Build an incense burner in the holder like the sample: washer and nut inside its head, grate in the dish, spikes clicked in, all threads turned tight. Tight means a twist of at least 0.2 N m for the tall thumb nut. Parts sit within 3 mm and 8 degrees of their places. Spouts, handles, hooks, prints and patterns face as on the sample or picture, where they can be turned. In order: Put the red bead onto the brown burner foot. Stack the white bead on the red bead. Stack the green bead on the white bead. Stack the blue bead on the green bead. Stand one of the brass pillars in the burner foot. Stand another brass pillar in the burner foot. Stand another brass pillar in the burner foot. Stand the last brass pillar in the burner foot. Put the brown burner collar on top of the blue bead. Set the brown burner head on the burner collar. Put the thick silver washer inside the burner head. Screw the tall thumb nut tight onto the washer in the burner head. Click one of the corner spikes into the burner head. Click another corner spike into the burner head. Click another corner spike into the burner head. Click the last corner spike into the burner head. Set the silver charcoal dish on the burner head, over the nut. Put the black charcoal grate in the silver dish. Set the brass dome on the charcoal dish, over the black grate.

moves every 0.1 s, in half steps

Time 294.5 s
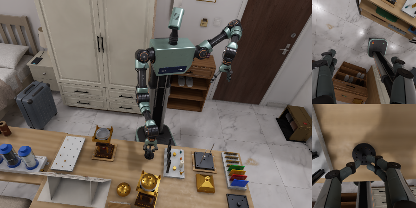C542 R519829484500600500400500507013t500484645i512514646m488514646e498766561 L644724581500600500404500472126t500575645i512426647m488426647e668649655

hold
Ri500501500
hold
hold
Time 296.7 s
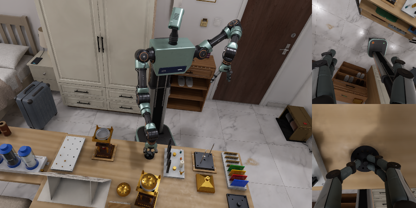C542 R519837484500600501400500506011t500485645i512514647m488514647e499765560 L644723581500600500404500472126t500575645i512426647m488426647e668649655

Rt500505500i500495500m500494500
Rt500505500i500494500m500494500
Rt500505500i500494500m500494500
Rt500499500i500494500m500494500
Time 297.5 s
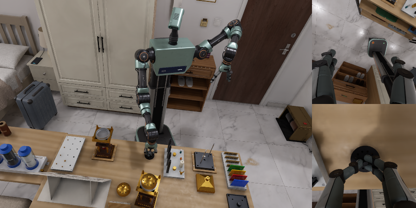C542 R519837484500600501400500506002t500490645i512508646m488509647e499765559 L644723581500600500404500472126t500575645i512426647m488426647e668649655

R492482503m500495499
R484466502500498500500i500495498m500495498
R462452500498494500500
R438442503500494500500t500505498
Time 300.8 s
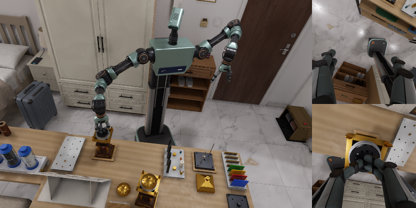C542 R434780487500600500402500482001t500490646i512508647m488508647e426728566 L644723580500600501404500472126t500575645i512426647m488426647e668649655

R503520508500504500500
R501516506
R500514504
R500510502
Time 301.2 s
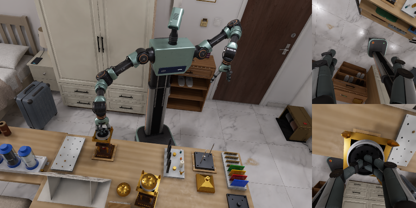C542 R434784488500600501401500483001t500490646i512508647m488508647e427730567 L644723581500600500404500472126t500575645i512426647m488426647e668649655

hold
hold
hold
hold
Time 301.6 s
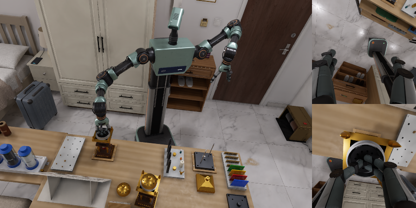C542 R434785488500600501401500483001t500490646i512508647m488508647e427730567 L644723580500600501404500472126t500575645i512426647m488426647e668649655

hold
R502496504
hold
R502496504
hold
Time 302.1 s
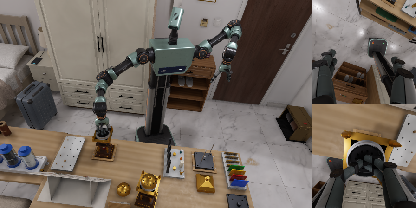C542 R434785488500600501401500483001t500490646i512508647m488508647e427730567 L644723580500600501404500472126t500575645i512426647m488426647e668649655

hold
R500502504
R500508504
hold
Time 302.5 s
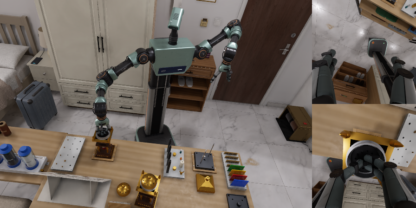C542 R435786488500600501401500483001t500490646i512508647m488508647e427731567 L644723581500600501404500472126t500575645i512426647m488426647e668649655

hold
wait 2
R500496502t500502498i500499499m500498499
Rt500497499i500504499m500504499
Rt500494500i500507500m500507500
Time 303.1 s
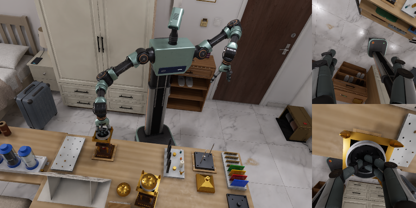C542 R434786488500600501401500483003t500489645i512509646m488509647e427731567 L644723580500600501404500472126t500575645i512426647m488426647e668649655

Rt500493500i500507500m500507500
Ri500506501m500506501
R500496502t500498500i500503500m500502500
R500484502i500501500
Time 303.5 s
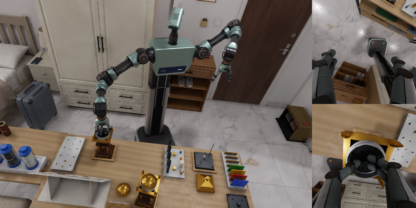C542 R435786488500600501401500483017t500483645i512516647m488516647e427731567 L644723581500600500404500472126t500575645i512426647m488426647e668649655

R500472502
R500460502
R500452502500498500500
R498440500500496500500
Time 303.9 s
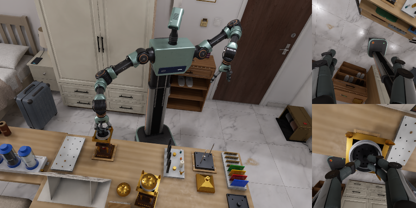C542 R434779488500600500402500483016t500483645i512516646m488516647e425727566 L644723581500600501404500472126t500575645i512426647m488426647e668649655

R496436498500496500500
R496444498
R498462500500498500500
R500480502
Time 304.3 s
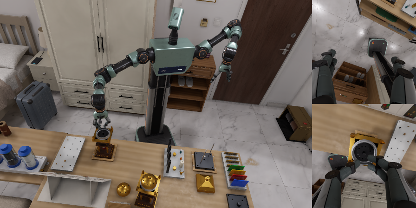C542 R434768487500600500402500480016t500483645i512516646m488516647e424722565 L644723581500600500404500472126t500575645i512426647m488426647e668649655

hold
hold
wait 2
B500497503
B501490514
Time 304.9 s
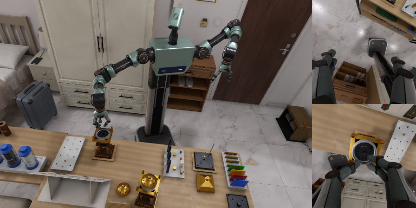C542 R434767487500600500402500480016t500483645i512516646m488516647e424722564 L644723581500600500404500472126t500575645i512426647m488426647e667649655

R498498502 B502480528
B503470542
B504461554
B506454564
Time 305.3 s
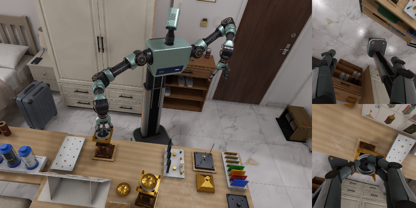C542 R441766471500600500405500469016t500483645i512516646m488516647e422722546 L639724589500600500408500461126t500575645i512426647m488426647e653649664

B507450571
B508448574
B507450572
B507452571
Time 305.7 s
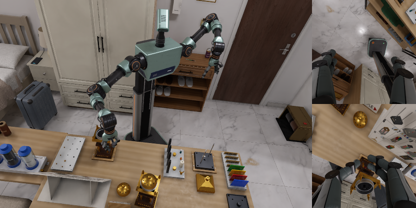C542 R458767442500600500414500449016t500483645i512516646m488516647e424722512 L626723599500600500418500442126t500575645i512426647m488426647e624649677

B506457564
B505464552
B503471541
B502481527
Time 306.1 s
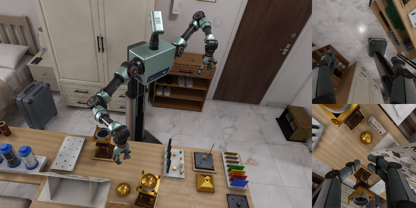C542 R475767423500600501423500436016t500483645i512516646m488516647e430722487 L615723606500600501429501430126t500575645i512426647m488426647e601649683

B501492511
hold
hold
hold
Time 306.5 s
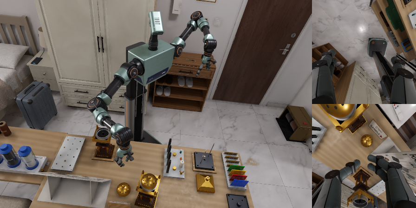C542 R478767422500600500425500434016t500483645i512516646m488516647e431722484 L615723607500600500430500428126t500575645i512426647m488426647e599650683

hold
hold
hold
hold
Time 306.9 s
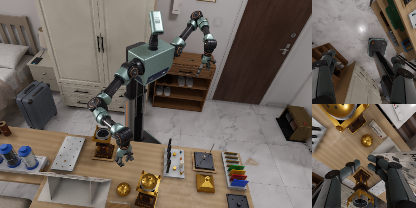C542 R478767421500600500425500434016t500483645i512516646m488516647e431722484 L614723607500600501430500428126t500575645i512426647m488426647e598649683

hold
hold
R498514502t500496500i500504500m500504500
R496536496
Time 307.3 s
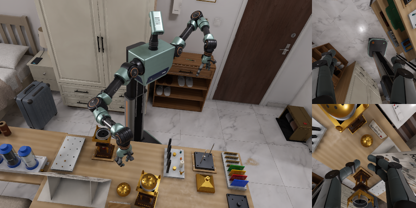C542 R478768421500600500425500434018t500482645i512517646m488516647e431723485 L614723607500600500430500428126t500575645i512426647m488426647e598649683

R493562493i500503500
R493582489
R495598489
R497602488
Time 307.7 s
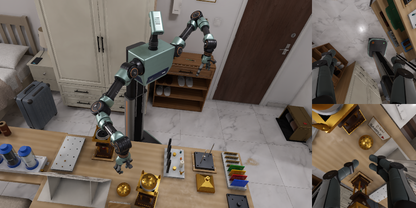C542 R477785419500600501425500434024t500479645i512520646m488520647e436732487 L614723607500600501430500428126t500575645i512426647m488426647e598649683

R499602490
R501602490
R503600490
R503592492498498500500
